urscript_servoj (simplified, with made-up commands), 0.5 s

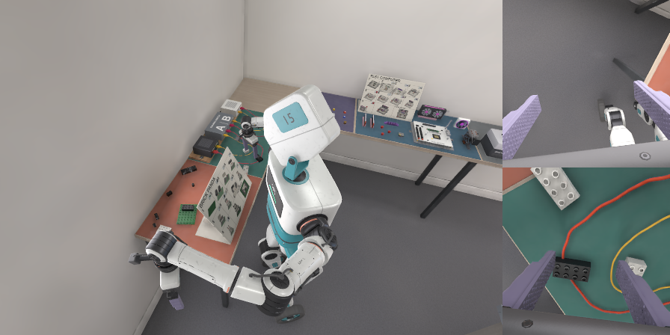R joints 103 134 -111 116 -109 91 -43, 96 -593 873, -16 -6 -99, 46 -89 -2, 83. L joints 123 35 -111 72 -64 98 -146, 532 255 1149, 0 0 -100, 0 -100 0, 128. Torso joints 395. Base. Camera 400 601 2029, -17 -67 -73, -98 21 4
right: servoj([1.7923, 2.3328, -1.9398, 2.0163, -1.8980, 1.5891, -0.7472])
right: rq_move(89)
left: servoj([2.1503, 0.6123, -1.9361, 1.2536, -1.1240, 1.7065, -2.5563])
left: rq_move(0)
set_torso([0.395])
set_base([0.000, 0.000, 0.0000])

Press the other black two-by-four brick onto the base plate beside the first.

right: servoj([1.6503, 2.4634, -1.9348, 2.0463, -1.9039, 1.4402, -0.8230])
left: servoj([2.1489, 0.6138, -1.9370, 1.2575, -1.1255, 1.7031, -2.5547])
set_torso([0.396])
set_base([0.000, 0.000, 0.0003])
